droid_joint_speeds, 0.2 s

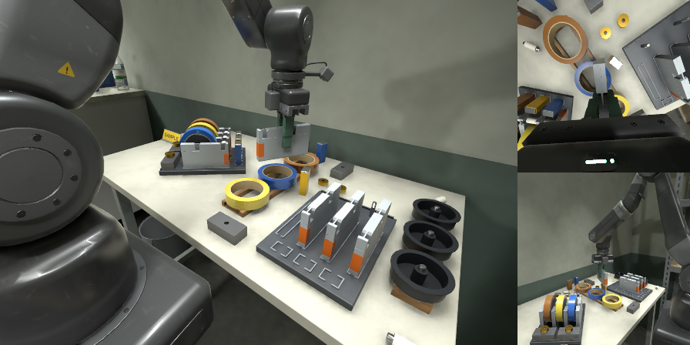R joints -1 33 97 0 49 38, 503 -54 136, 1 1 -100, -60 -80 -1, 14. Torso joints 463. Base. Camera 21 -290 331, 75 47 -46, 54 -84 1

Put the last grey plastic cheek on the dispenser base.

[0.38, -0.22, 0.42, 0.00, -0.16, -1.22, 1.00, 0.000, 0.000, 0.000, 0.00]
